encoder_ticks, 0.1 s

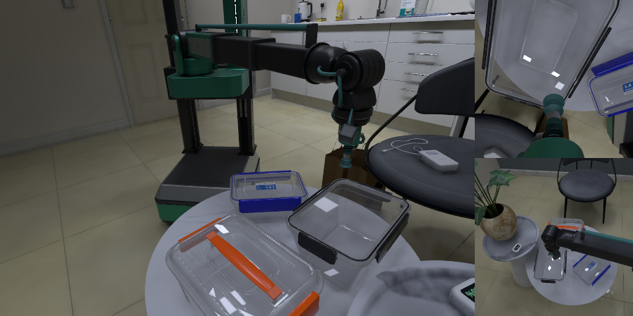R joints -38 89 225 197 0 -89 38, 759 555 209, 0 0 -100, 0 -100 0, 40. Torso joints 383. Camera 1295 444 491, -87 -20 -44, -19 98 -6
1615,3057,225,197,2048,1038,2480,40,383

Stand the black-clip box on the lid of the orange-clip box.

1623,3028,238,211,2048,1068,2472,40,383
